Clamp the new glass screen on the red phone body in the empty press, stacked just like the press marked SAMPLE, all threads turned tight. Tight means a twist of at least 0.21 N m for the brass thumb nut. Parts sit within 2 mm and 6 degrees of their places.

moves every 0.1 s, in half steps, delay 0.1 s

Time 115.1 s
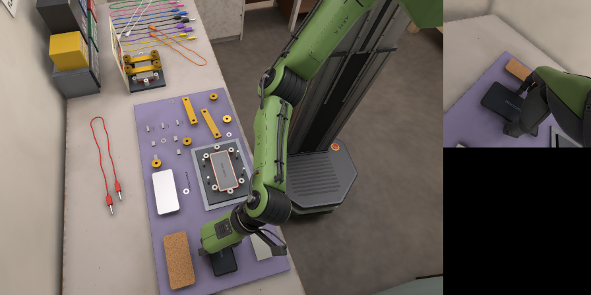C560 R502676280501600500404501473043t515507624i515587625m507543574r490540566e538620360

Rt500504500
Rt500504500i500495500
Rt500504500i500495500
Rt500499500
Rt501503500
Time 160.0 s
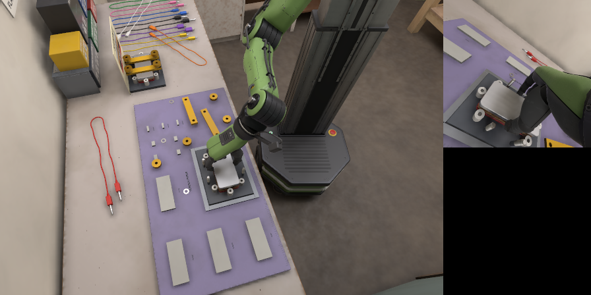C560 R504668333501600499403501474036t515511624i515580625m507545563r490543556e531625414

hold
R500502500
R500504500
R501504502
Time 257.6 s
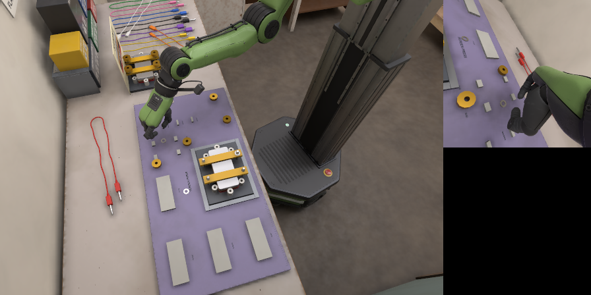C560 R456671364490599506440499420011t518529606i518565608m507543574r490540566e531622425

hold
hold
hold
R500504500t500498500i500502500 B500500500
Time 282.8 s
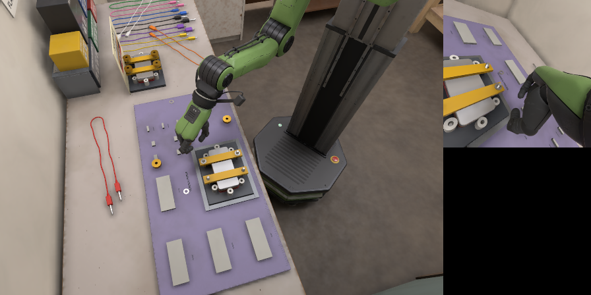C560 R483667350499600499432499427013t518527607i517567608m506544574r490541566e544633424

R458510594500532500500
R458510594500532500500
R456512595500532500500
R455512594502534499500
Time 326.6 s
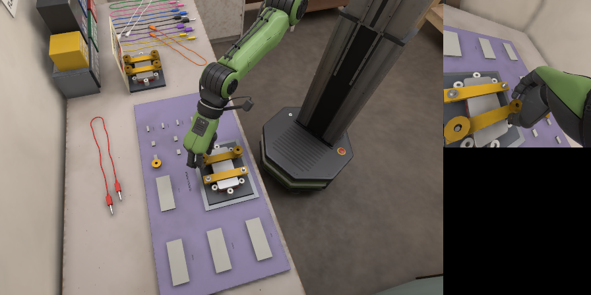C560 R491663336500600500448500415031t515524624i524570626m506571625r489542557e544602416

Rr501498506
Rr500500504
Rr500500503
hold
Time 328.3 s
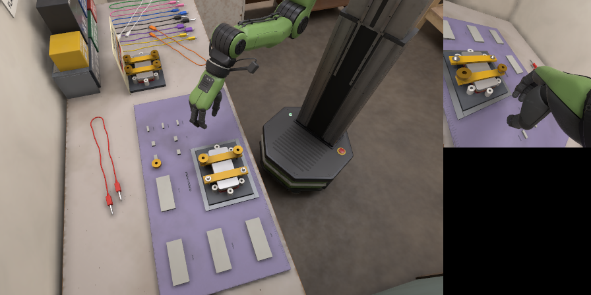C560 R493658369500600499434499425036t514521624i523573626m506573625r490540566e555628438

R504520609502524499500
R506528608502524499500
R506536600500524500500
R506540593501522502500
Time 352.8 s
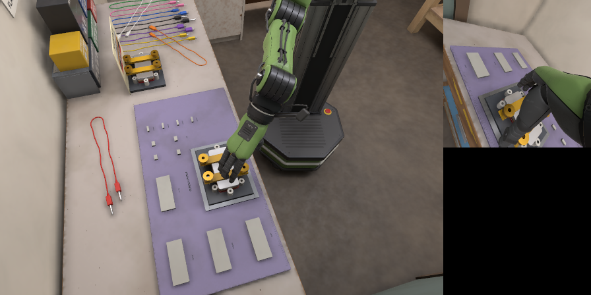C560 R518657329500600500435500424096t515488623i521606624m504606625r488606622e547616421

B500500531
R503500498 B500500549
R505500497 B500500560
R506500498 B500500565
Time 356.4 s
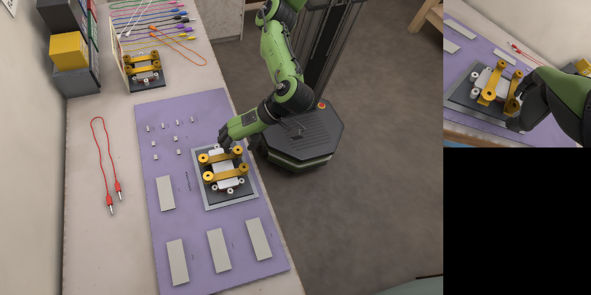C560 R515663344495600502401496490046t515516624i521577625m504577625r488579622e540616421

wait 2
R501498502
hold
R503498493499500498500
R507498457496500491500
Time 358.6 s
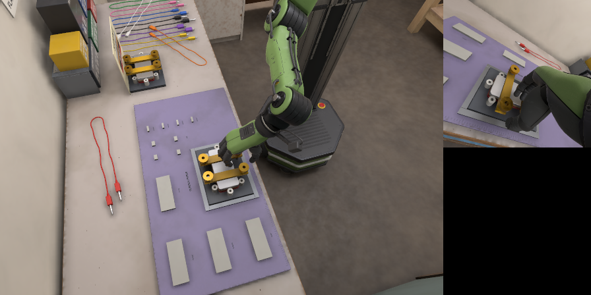C560 R517663333504600499401504490046t515516624i521577626m504577625r488577621e546613411

R505500540502500506500
R496504551504502509500
R497502553504502509500
R496502554505502511500r499494500
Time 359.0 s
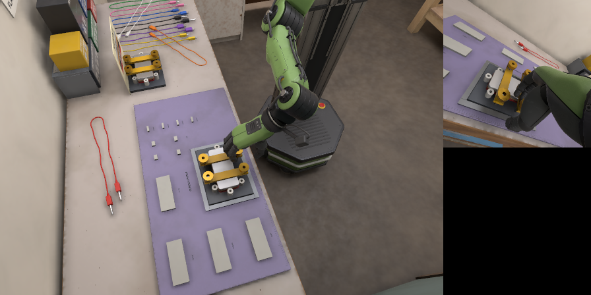C560 R519663339501600499401501490048t515516624i521577626m505581626r488582622e544616417

R488500547504504509500m499493499r500498500
R476500519m499495499r500500501
R469498480502502499500i499495499m500499500r500501500
R485498435498498489500
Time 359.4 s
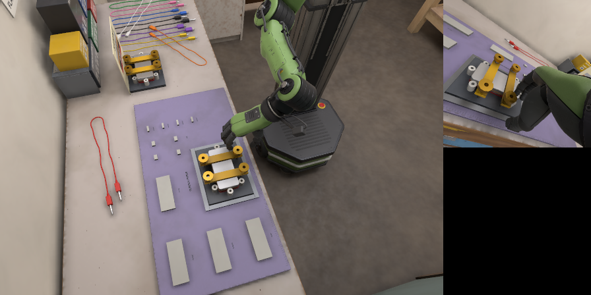C560 R516663347495600501401495491046t515516624i521578626m504577625r488577622e540617423

R509500414493498483500i499500500
R531498440493498486500i500501500m500501500
R539496483497500492500
R526498521501500502500
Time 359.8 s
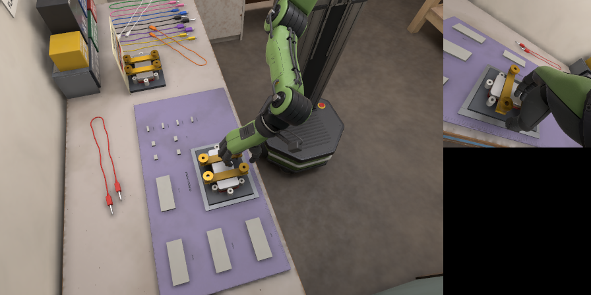C560 R517663333504600498401504490046t515516624i521577625m504577625r487578621e546613412

R505500540502500506500
R496504551504502509500
R497502553504502509500r499493499
R496502554504502509500r500493499
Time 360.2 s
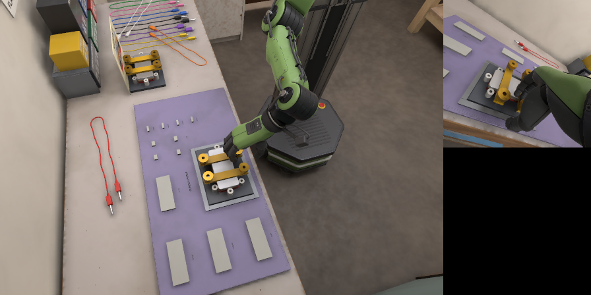C560 R519663339501600499401501490048t515516624i521577625m505581626r488582622e544616417

R488500547502502511500m499493499r500499500
R476500519i499495500
R470498481502502499500i499494500m500499500
R483498436498500489500i500499500
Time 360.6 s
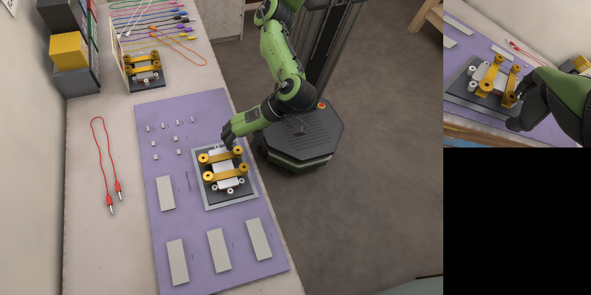C560 R516664347495600501401495490047t515516624i521578625m504577625r488577621e540617424

R509498414495498482500
R531498440494498485500
R539496483
R525498522498500501500
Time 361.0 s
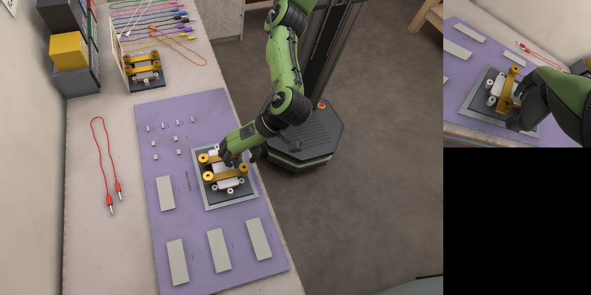C560 R517663333504600499401504490046t515516624i521577625m504577625r488577621e546613411

R505500540502502506500
R496504551504502509500
R497502553504502509500
R496502554505502511500r499494500
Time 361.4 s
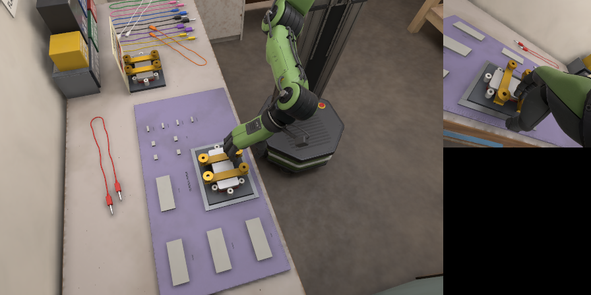C560 R519663339501600499401501490048t515516624i521577625m505581626r488582622e544616417

R488500547504502509500m499493499r500499500
R476500519
R470498481502502499500i499495500m500499500
R485498435498500489500i499499500m500501500
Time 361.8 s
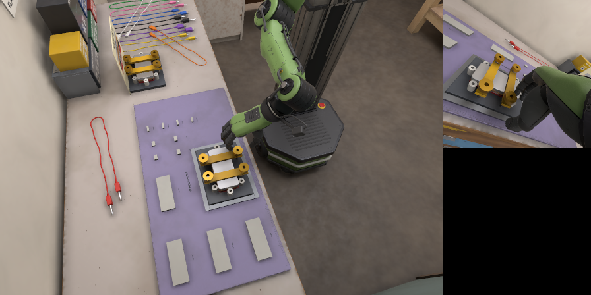C560 R516664347495600501401495490046t515516624i521578625m504576625r487577622e540617423

R509500414493498483500
R531498440494498485500
R539496483
R526498521498500501500
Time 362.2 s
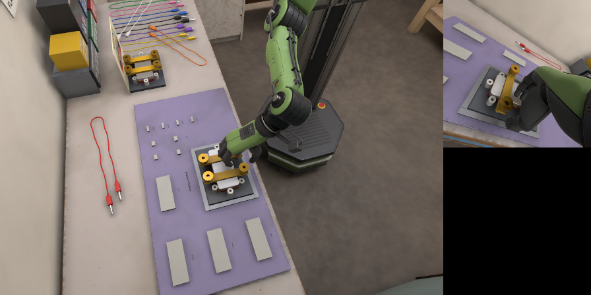C560 R517664333504600499401504490046t515516624i521577625m504577625r488578622e546613412

R505500540502502506500
R496504551504502509500
R497502553504502509500
R496502554505502511500r499494499
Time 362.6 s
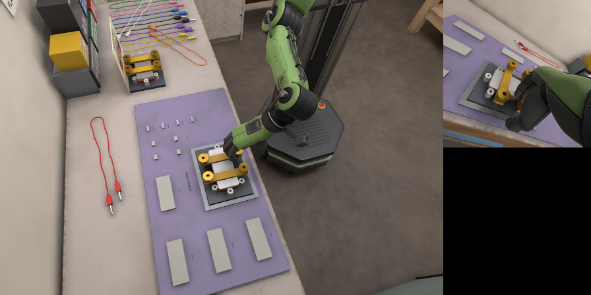C560 R519663339501600499401501490048t515516624i520577625m505581626r488582622e544616417

R488500547504502509500m499493499r500498500
R476500519r500500501
R469498480500502500500i500495500m500499500r500501500
R485498435498500489500i500499500r500501500
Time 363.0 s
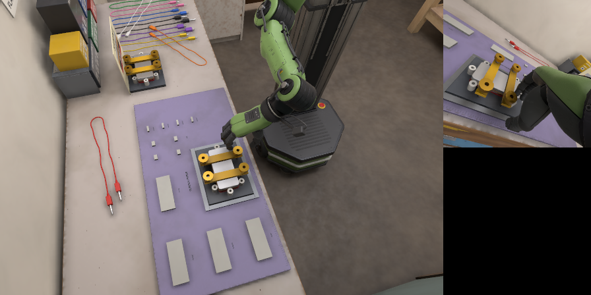C560 R516664347495600501401495490046t515516624i521578625m504577625r487577622e540617423

R509500414495500482500
R531498440494500485500m500501500
R539496483
R527498522499500503500
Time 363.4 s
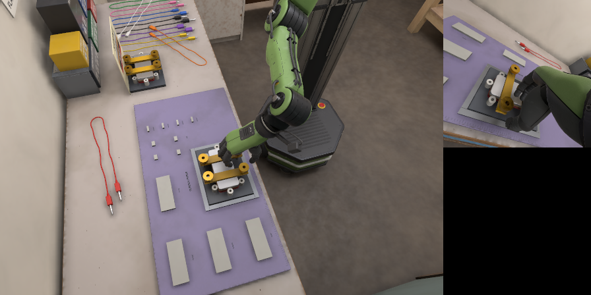C560 R517664333505600499401504491046t515516624i521577625m504577625r487578622e546613411

R505500540502500506500
R496504551504502509500
R497502553504502509500r499493499
R496502554505502511500m499496500r500493499
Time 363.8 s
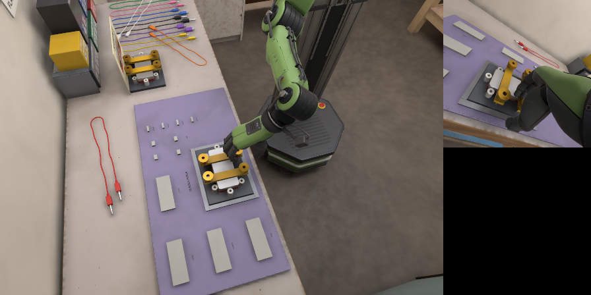C560 R519664339501600499401501490048t515516624i521577625m505581626r488582622e544616417

R488500547504502509500m500493499r500498500
R479500519r500500501
R475500488i500495500m500499500
R481500479i500499500r500501500
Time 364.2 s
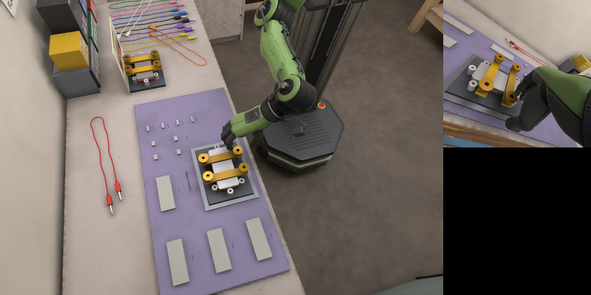C560 R517664347495600501401495491046t515516624i521578625m504577625r488577622e540618423

R493500490m500501500
R500498500500500500500
hold
hold
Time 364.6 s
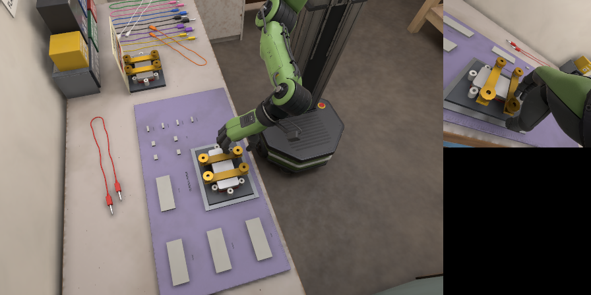C560 R514664344496600501401496491046t515516624i521577625m504577625r487578622e540616421

hold
R503502454496500491500
R511500420493498483500
R528498435494498485500
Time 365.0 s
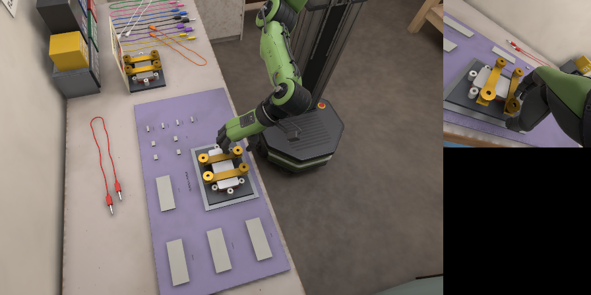C560 R514664342498600501400498491046t515516624i521577625m504578625r487578622e542616418

R537498480
R525498519500500500500
R507500542502500506500
R496504551504502509500
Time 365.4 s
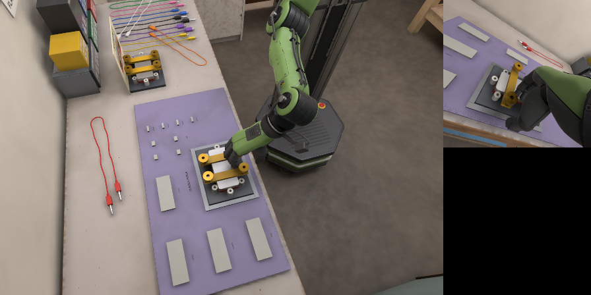C560 R520664334504600498401504490046t515516624i521577625m504578625r489581622e546615413

R497502553504502509500r499493499
R494502552504502509500m499496500r499494499
R488500547504502509500m499493499r500499500
R476500519
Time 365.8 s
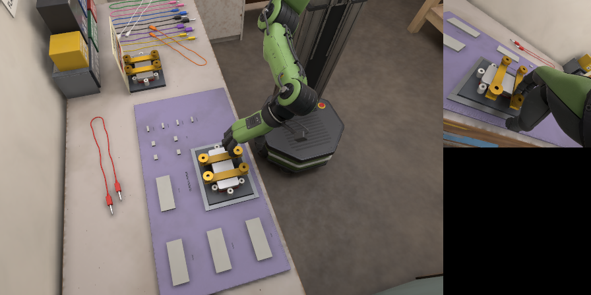C560 R518664344497600500401497490050t515516624i522581626m504580625r487577621e542618421

R469498480502502499500i499495500m500499500
R485498435498500489500i500499500m500501500r500501500
R509500414493498483500
R530498438493498486500m500501500
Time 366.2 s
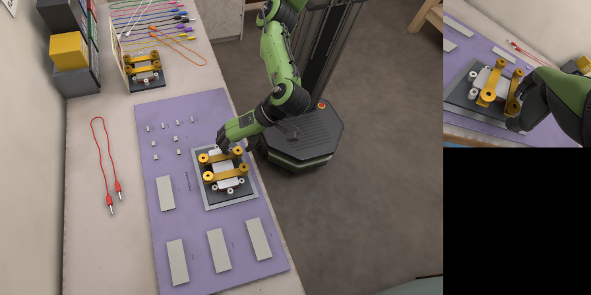C560 R514664341498600501400498491045t515516624i521576625m504577625r488577621e542615418

R539494483495500493500
R526498521500500500500
R507502542502500506500
R496504551504502509500r499496500
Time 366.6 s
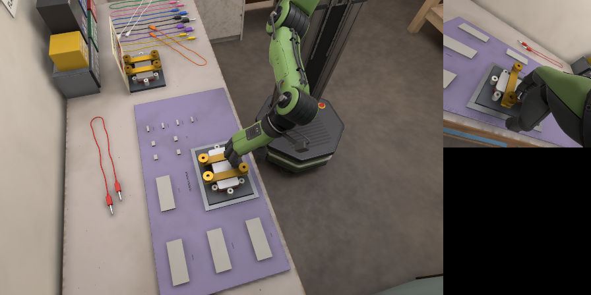C560 R520664334504600498401504490046t515516624i521577625m504577625r489582622e547615413

R497502553504502509500
R493502553505502511500m499496500r499494500
R488500547504502509500m499493499r500498500
R476500519r500500499
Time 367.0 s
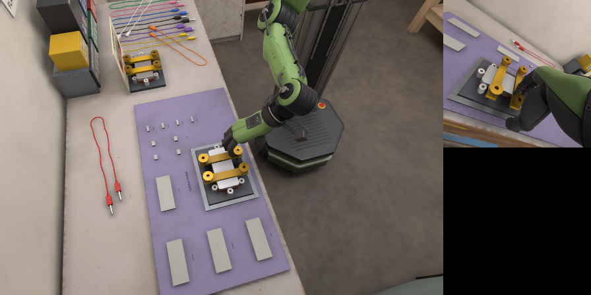C560 R518664344497600500401497490049t515516624i522581626m504580626r487578622e542618421

R471500479502502499500i499496500m500499500r500501500
R483498436498500489500i500499500m500501500r500501500
R509500414493500483500
R530498438494498485500
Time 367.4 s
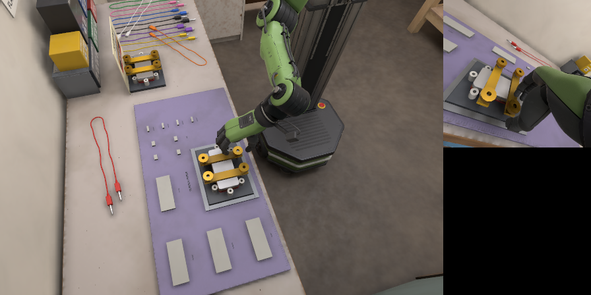C560 R514664341498600501400498491046t515516624i521577625m504577625r487578622e542615418

R539496483i500501500
R526498521499500503500
R505500540502502506500
R495504549504502509500
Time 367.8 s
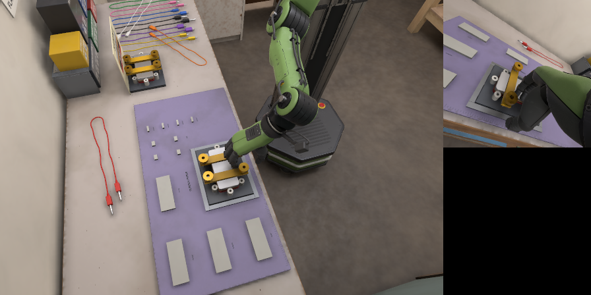C560 R520664334504600498401504490046t515516624i521577625m504577625r488582622e547615413

R497502553504502509500r499493499
R496502554505502511500r500494499
R488500547504502509500m499494499r500499500
R475500517i499495500m500496500
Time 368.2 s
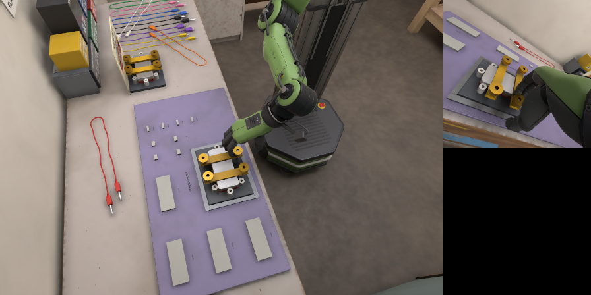C560 R518664344498600500401498490050t515516624i522582626m504580625r487577621e542618421

R470498484i499495500m500499500
R482500466499500496500i500499500r500501500
R506502469498500494500m500501500
R526500485498500494500
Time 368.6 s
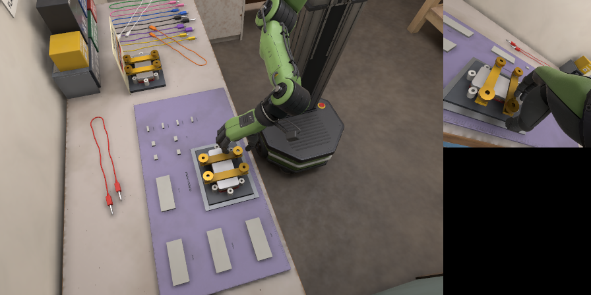C560 R514664343496600501401497491046t515516624i521577626m504577625r487577621e541616420

R534498503498500497500
R518498529499500503500
R496500544501500509500
R481500525m500496500
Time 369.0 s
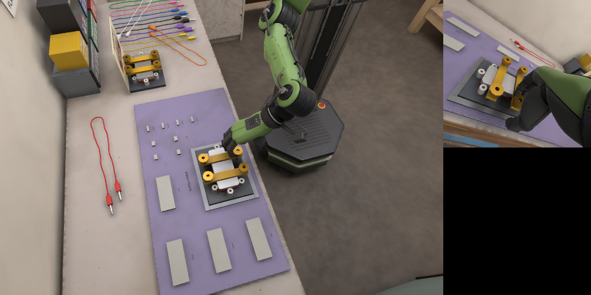C560 R518664343498600500400498490049t515516624i522580626m504581626r487578621e542617420

R476500493i499496500m500499500
R482498481502500499500i500499500
hold
R499500498
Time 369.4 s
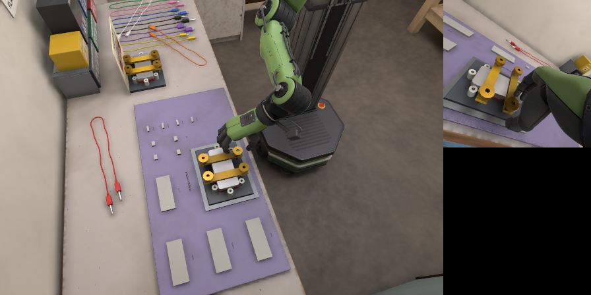C560 R514664344496600501401496491046t515516624i521577626m504577625r487578621e540616421

hold
hold
hold
hold
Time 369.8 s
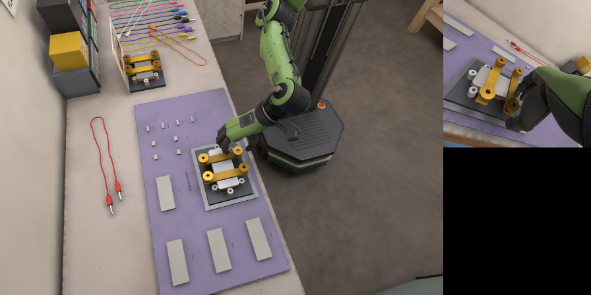C560 R514664344496600501401496490046t515516624i521577626m504577625r487578621e541616421

hold
R504500481499500496500
R510498464497500492500
R524498471497500492500
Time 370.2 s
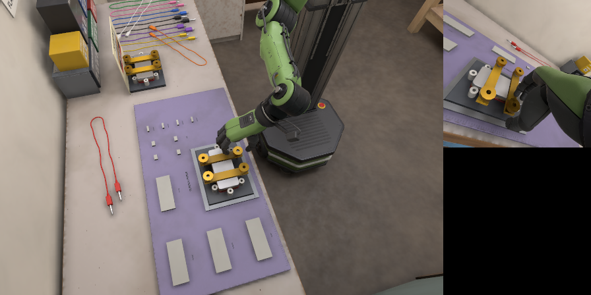C560 R514665343497600501401497490046t515516624i521577626m504577625r487578621e541616420

R534500494
R524500517
R507500532501500504500
R495502542503502508500m500494499
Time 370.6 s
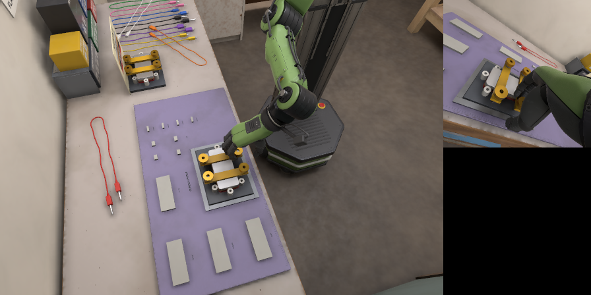C560 R519664340500600500400500490049t515516624i521577626m504583626r487578621e544617418

R489502541504502509500m500493499
R481500518
R475498488i499495499m500499500
R481498479i500499500m500501500
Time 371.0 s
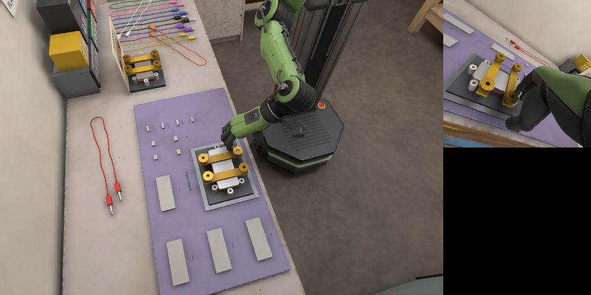C560 R517665347495600501401495491046t515516624i521578626m504576625r487578621e540618423

R493500490500500500500
R500500500500500500500
hold
hold
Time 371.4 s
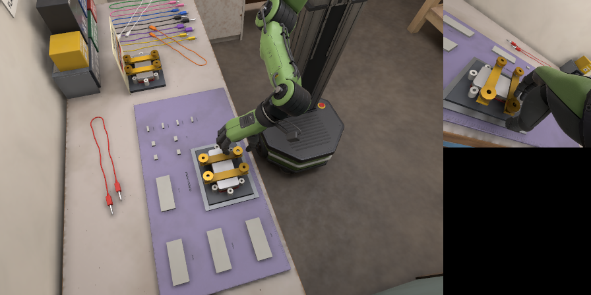C560 R514665344496600502401496491046t515516624i521577626m504577625r487578621e541616421

hold
R498494497500502500500
R495484496
R485470496501504502500
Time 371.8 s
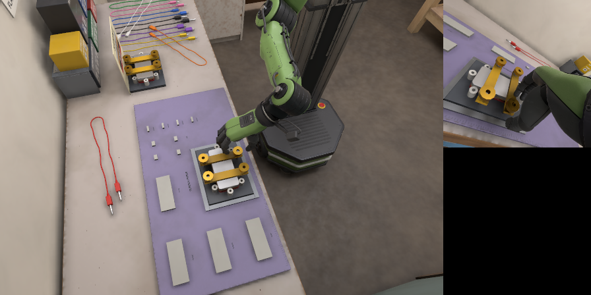C560 R514664344496600502400496491046t515516624i521577626m504577625r487578621e541616421

R474464494502506503500
R447468486502508503500
R422482478503506501500
R409496473502500499500
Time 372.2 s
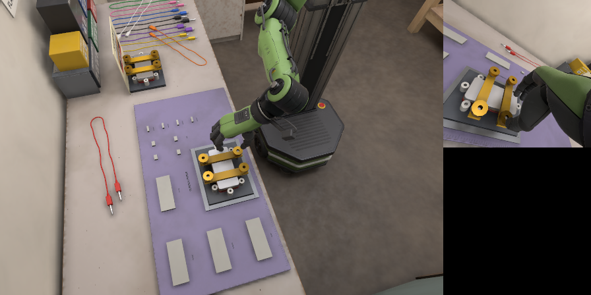C560 R508658342494600503400494495046t515516624i521577626m504577625r487578621e539612417

R411510476501494497500
R438526487499492498500
R467536494498492497500
R492528498
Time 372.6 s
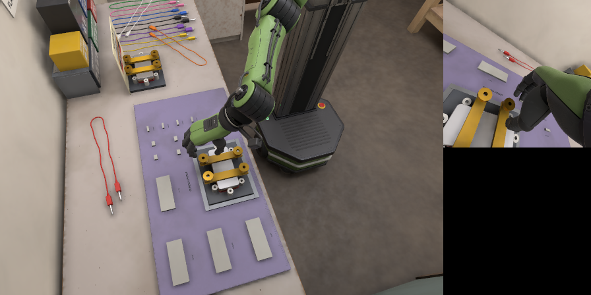C560 R491660338496600504400497493046t515516624i521577626m504577625r487578621e539605410

hold
R500502500
hold
hold
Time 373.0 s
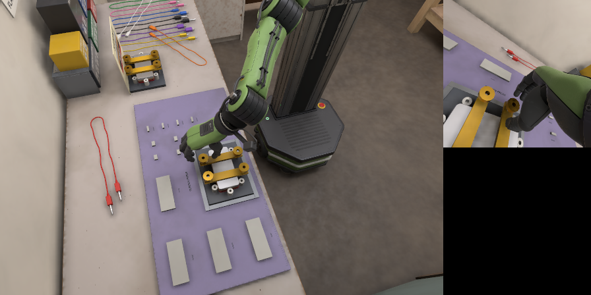C560 R490663338497600503400498491046t515516624i521577626m504577625r487578621e539605409

hold
R505494458487498492500
R514492425477498484500
R531492440484498487500
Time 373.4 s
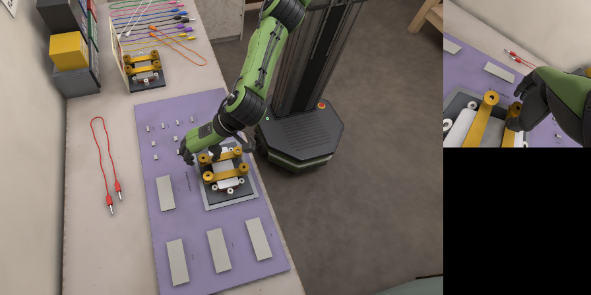C560 R490663332501600497400501490046t515516624i521577626m504577625r487578621e540603407

R540500480498500494500
R526502516507500503500
R506504537510502508500
R498506550512502511500r499496500
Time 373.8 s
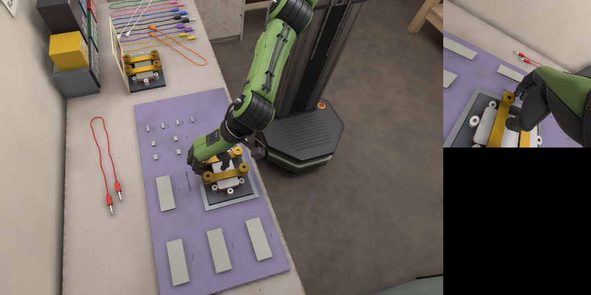C560 R496662328503600496401503489046t515516624i521577626m504577625r489583622e544601403

R496504551511504512500
R494502552511504512500r500493500
R490500546508504512500m499493499r500498500
R476500519505502504500r500501500
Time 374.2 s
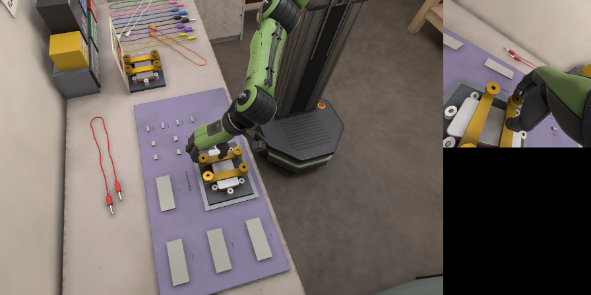C560 R494663338495600502401496491049t515516624i522581626m504578625r487577622e540607411

R468498481498500494500i498495499m500499500r500502500
R482494438484498484500i499499500m500501500
R510496418478496481500
R533496441484498487500
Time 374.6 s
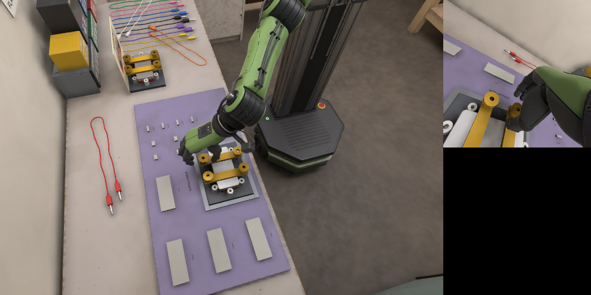C560 R490663332501600497400501491046t515516624i520577625m504577625r487578622e540603406

R541496482497500495500
R527500518507500503500
R506504537510500508500
R497508548512502511500r499495499
